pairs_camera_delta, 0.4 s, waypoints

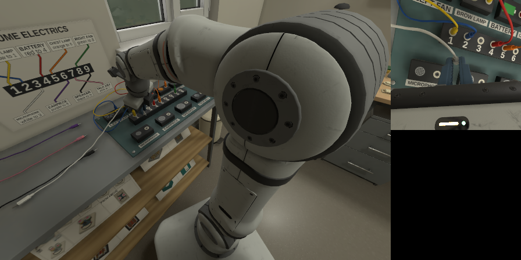R -215 -82 570, -24 40 89, 36 -81 46, 10. Base. Camera 1245, 0 -70 -71

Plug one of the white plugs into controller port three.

position x=+27 y=-24 z=+34 rotation rx=-1.3 ry=-4.0 rz=+21.5 grip=-10 | base forward=+0 left=+0 turn_left=+0.0
